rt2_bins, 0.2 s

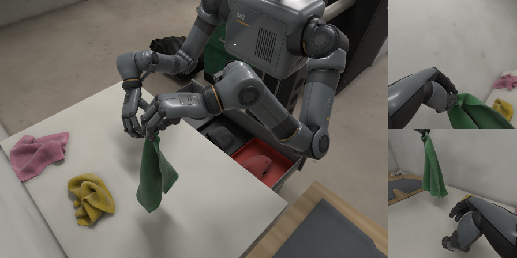R 548 -77 260, -19 55 -82, 94 33 0, 49, tips 17 15 123, 27 80 125, 6 81 124, -16 82 121. L 643 113 479, 48 -30 -82, -70 43 -57, 0, tips 18 -45 121, 25 -61 125, 6 -58 125, -13 -53 121. Base. Camera 872 490 953, -46 -49 -74, -73 69 0

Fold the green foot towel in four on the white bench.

0 133 134 133 145 134 110 135 128 128 128 128 128 128 128 127 129 128 127 128 128 128 128 128 128 128 255 128 128 128 128 128 128 128 128 128 128 128 128 128 128 128
